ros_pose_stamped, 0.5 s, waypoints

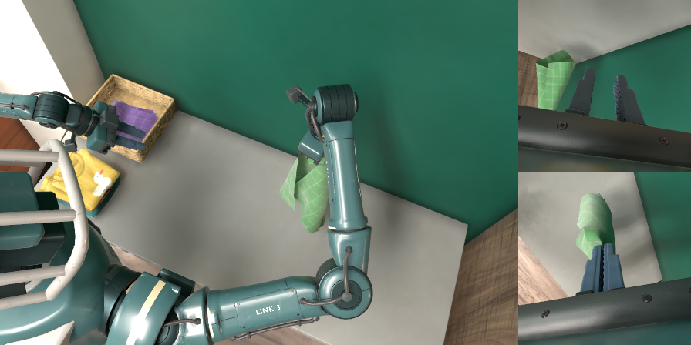R 477 -359 1159, 18 3 -98, 96 -20 17, 2. L 415 60 1022, 38 -65 -66, 86 50 0, 25. Base. Camera -15 -396 1911, 46 15 -88, 39 -92 5
right_pose: {position: {x: 0.4769, y: -0.3590, z: 1.1594}, orientation: {x: 0.771, y: 0.630, z: 0.080, w: 0.044}}
right_gripper: {position: 0.0019}
left_pose: {position: {x: 0.4150, y: 0.0599, z: 1.0222}, orientation: {x: 0.454, y: 0.791, z: -0.206, w: 0.356}}
left_gripper: {position: 0.0250}
base: {forward: 0.0000, left: 0.0000, turn_left: 0.000}

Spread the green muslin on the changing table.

right_pose: {position: {x: 0.4900, y: -0.2835, z: 1.1845}, orientation: {x: 0.671, y: 0.732, z: 0.098, w: 0.060}}
right_gripper: {position: 0.0000}
left_pose: {position: {x: 0.4151, y: 0.0598, z: 1.0224}, orientation: {x: 0.454, y: 0.791, z: -0.206, w: 0.356}}
